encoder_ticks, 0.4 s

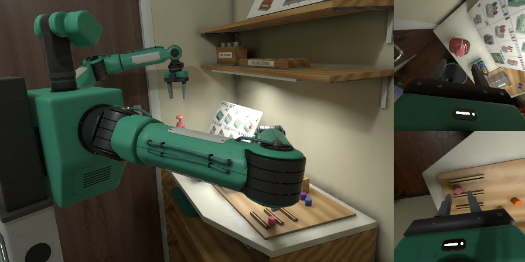R joints 60 83 -69 120 -98 85 62, 442 -441 878, -1 -1 -100, 43 91 -1, 40. L joints 114 34 -103 71 109 -96 -124, 699 251 1129, 1 -1 -100, 33 -94 1, 64. Torso joints 596. Base. Camera -316 -936 1347, 67 70 -25, 71 -70 -6
2734,2987,1262,3412,937,3015,2755,40,3344,2431,871,2859,3284,956,635,64,596,0,0,2048

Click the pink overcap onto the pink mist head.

2695,2973,1240,3387,901,2966,2750,40,3344,2431,871,2860,3283,957,635,64,596,0,0,2048
